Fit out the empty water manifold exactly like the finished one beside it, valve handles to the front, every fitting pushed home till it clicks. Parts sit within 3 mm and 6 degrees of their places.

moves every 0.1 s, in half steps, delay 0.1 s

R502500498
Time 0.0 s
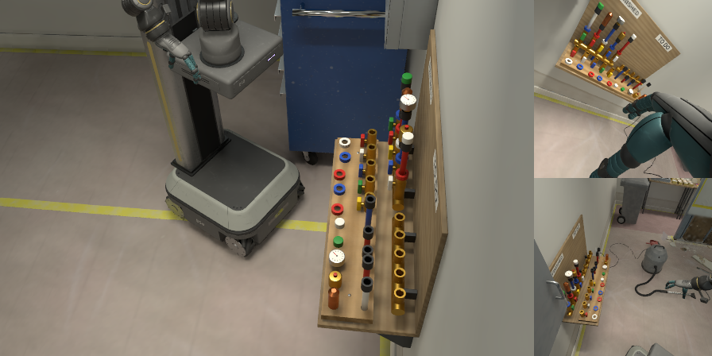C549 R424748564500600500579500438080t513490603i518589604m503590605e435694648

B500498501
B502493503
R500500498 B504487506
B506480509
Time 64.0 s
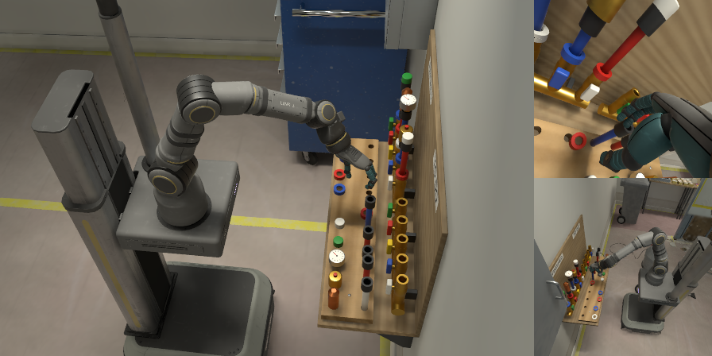C549 R539792500503600498581497441045t512510604i520569605m505569605e448712493

R523604495
R515618496e565542492
R508616497
R502596498
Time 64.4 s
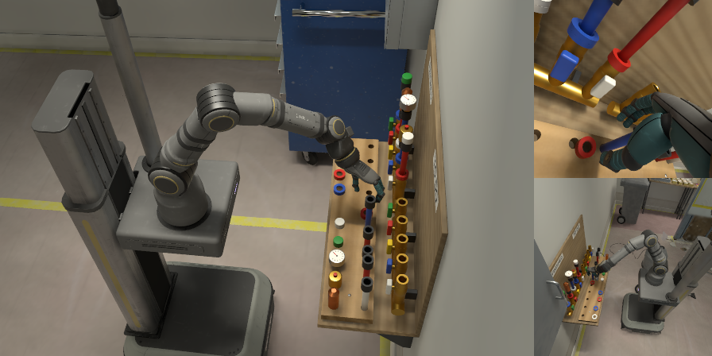C549 R543809499503600498581497441045t512510604i520569605m505569605e460719492

R500572498
R498540500
hold
hold
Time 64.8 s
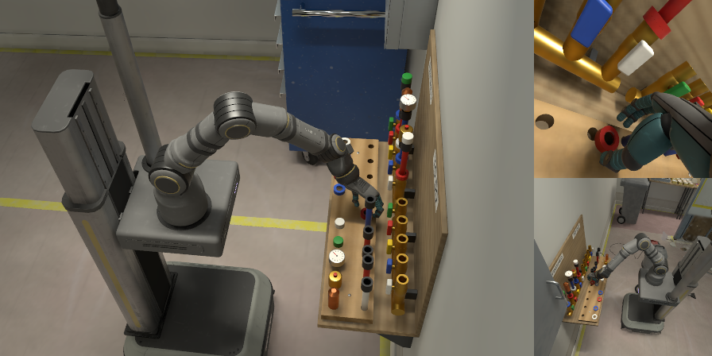C549 R543821499503600498581496441045t512510604i520569605m505569605e464723492

R500500498
hold
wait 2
R500508498t500505500i500495500m500495500
R500518498
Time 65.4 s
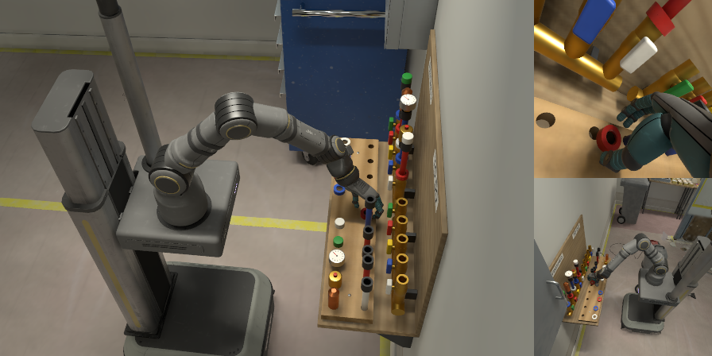C549 R543822499503600498581496441044t512511604i520568605m505568605e464723492

R502520498i500495500m500495500
R502514500t500504500i500495500m500495500
Rt500504500i500495500m500495500
Rt500504500i500496500m500495500
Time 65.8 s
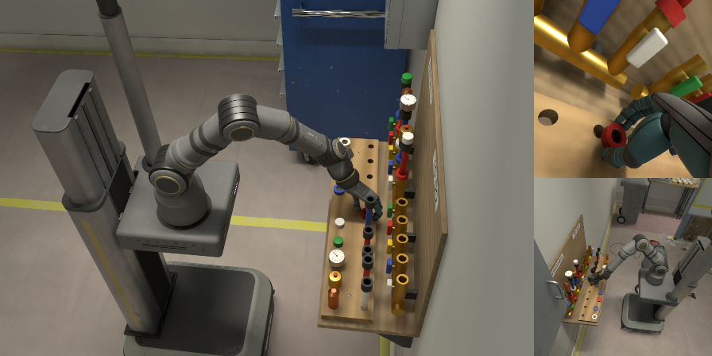C549 R543825499503600498581496441032t513516605i520561605m505561605e466725492

Rt500504500i500495500m500495500
Rt500499500i500495500m501500500
Rt500501500i500499500m500499500
Rt501507499i500499500m500498499
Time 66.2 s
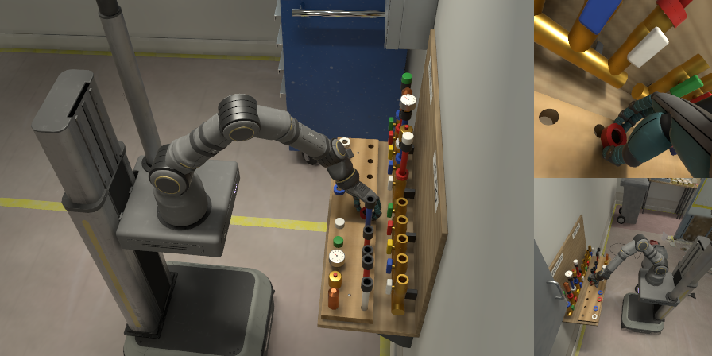C549 R543825499503600498581496441030t512516605i520558606m506559605e466725492

Rt501514497i499497499m500495498
R500496498t501509498i499498499m500497499
R500480498t501508498i499496499m500496499
R500456498t501508499
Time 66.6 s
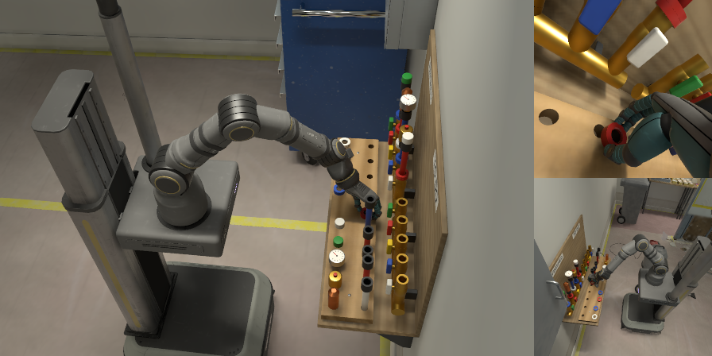C549 R543824499503600498581496441027t513519604i520559605m506559605e465724492

R500424498t501509499i500494499m500495499
R500396496t500510498
R501380494m500494499
R501372492t501511498
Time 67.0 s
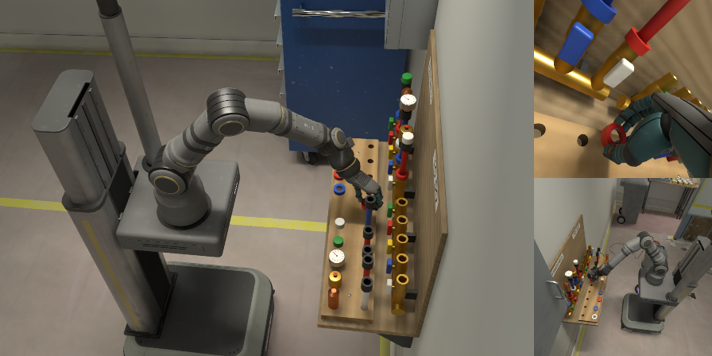C549 R543808498503600498581496441026t512519604i520558605m506558605e458718492

R502372486
R500376480
R502388468i499494499m499494498
R503406456t501512497
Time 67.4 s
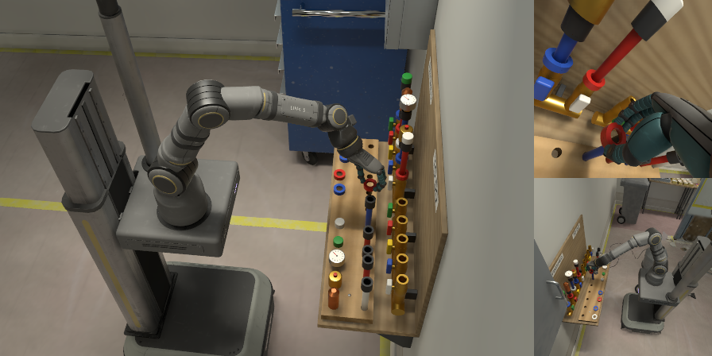C549 R544786495503600498581496441026t513519605i520558605m506558606e448712491

R504440432
R505472410e487500472
R508494388
R507504376t501513497i499493498
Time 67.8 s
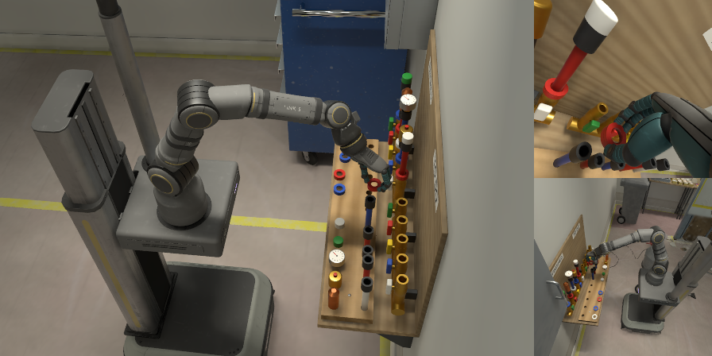C549 R544778481503600498581496441026t513519604i520558606m505558605e445711488

R508504372
R510506370
R512506371
R514506371
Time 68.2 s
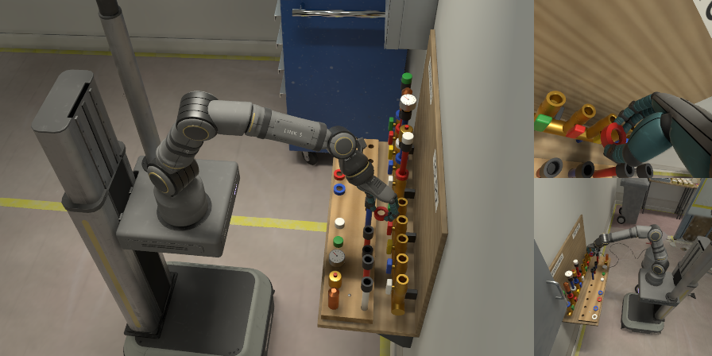C549 R546779458503600498581497441026t513519604i520558605m505558605e447714480

R516508373
R520512375
R527520382
R531528395
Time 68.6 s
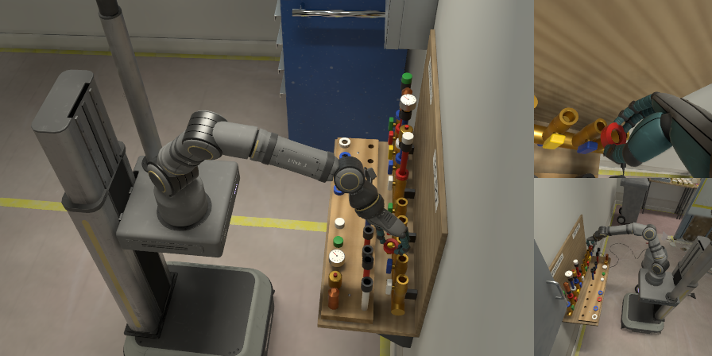C549 R550781437503600498581497441026t513519604i520558605m505558605e451720471

R528534425
R520536456
R510526481
hold
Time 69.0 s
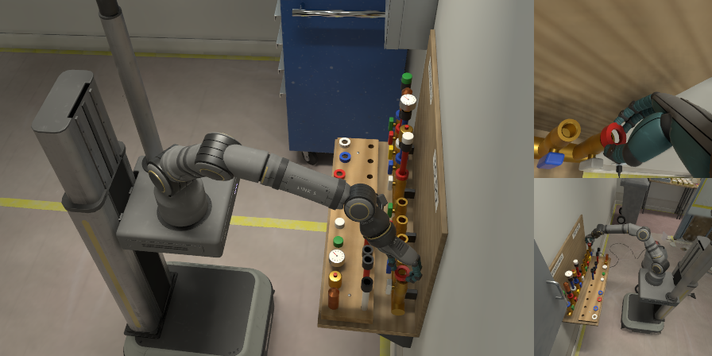C549 R554787426503600498581497441026t513519604i520558605m505558605e456727465

hold
hold
R500502500
R500504500502500502500
R500510500
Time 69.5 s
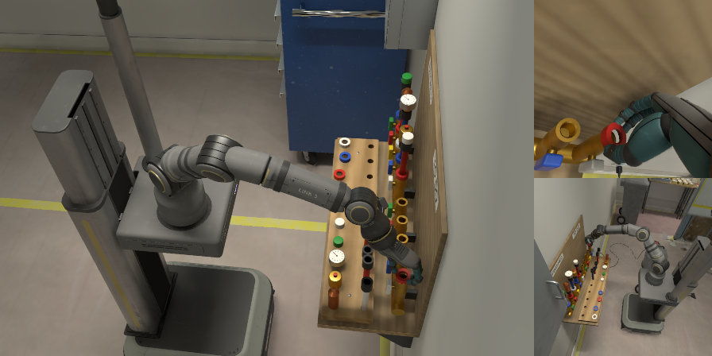C549 R554788426503600498581496441026t513519604i520558605m505558605e457728465

R500516500
R500518500
R500516500
hold
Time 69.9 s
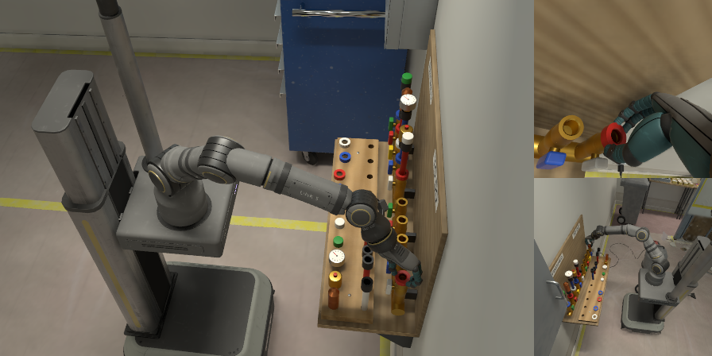C549 R554791426502600499581498441026t513519604i520558605m505558605e457728464

R500504500
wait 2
R500502500t500507499i499496499m500497499
Rt501500500i500499500m500499500
R500500500t500499500i500501500m500501500
Rt500498500i500502500m500502500
R500498500t500498500i500502500m500502500
R500494500t500497500i500503500m500503500
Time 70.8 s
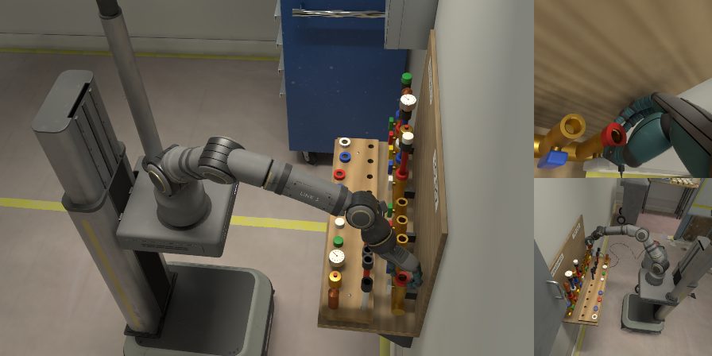C549 R554791426502600499581498441030t512517605i520560605m505560606e457729464

R500478500t500492500i500508500m500509500
R500460504t500493500e490492499
R493454527t500495500
R483458554
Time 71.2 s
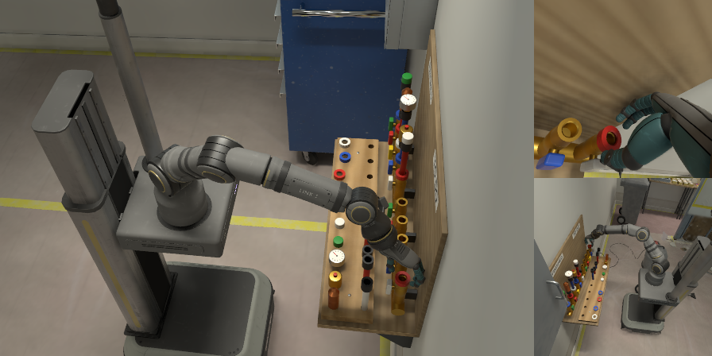C549 R553786427502600499581498441045t512510605i520568605m505568606e456727465

R475474590500502500500
R468486611500504500500
R465500623500506500500
R462506624500506500500
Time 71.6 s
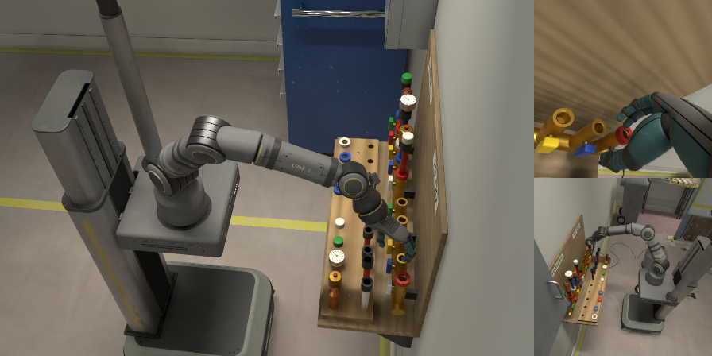C549 R548783445503600498579497439046t512510605i520568605m505569606e450717475

R462512626500508502500m501500500
R462514626500508502500
R464518625500510500500
R464520625502510500500
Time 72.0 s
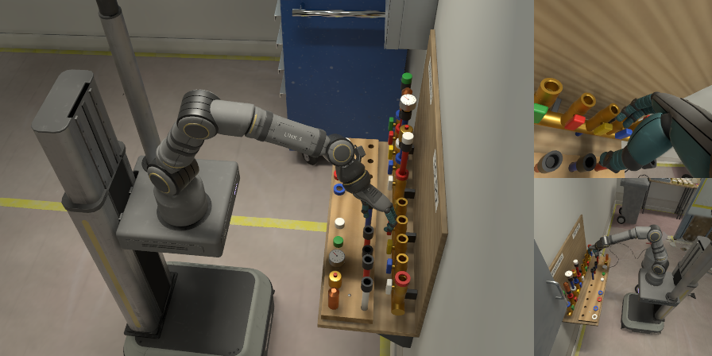C549 R542785467502600498576497435046t512510605i520568605m506569606e445711486

R465524623502510500500
R465528623500510500500e494494530
R465534621500508500500
R465540619500508500500
